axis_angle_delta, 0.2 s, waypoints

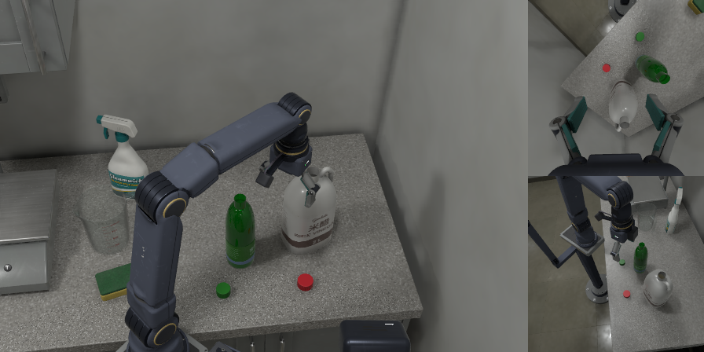R 460 -68 335, 0 0 -100, -9 100 0, 91. Camera -325 -579 1372, 55 41 -73, 61 -79 2

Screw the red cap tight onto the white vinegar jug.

position: 0.8 -1.0 -3.7; rotation: 0.00 0.00 1.00 12.5; gripper: 6.0
